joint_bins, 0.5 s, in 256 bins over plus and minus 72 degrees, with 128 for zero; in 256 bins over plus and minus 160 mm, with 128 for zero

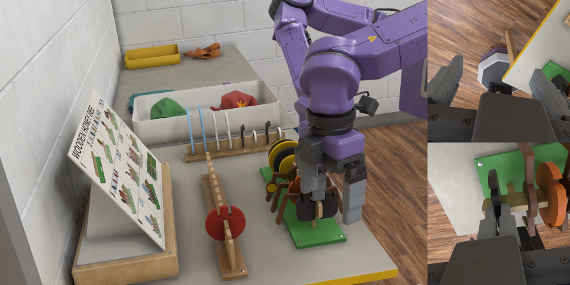R joints 118 27 51 112 -54 -69 108, 433 -94 124, -1 0 -100, -32 -95 0, 8. L joints 136 6 26 72 1 -84 48, 589 140 289, 0 0 -100, 0 -100 0, 94. Torso joints 715. Base. Camera 982 625 688, -36 -83 -42, -90 43 -10

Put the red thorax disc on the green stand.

133 130 130 127 136 122 125 63 129 128 128 129 128 129 128 255 128 128 128 128
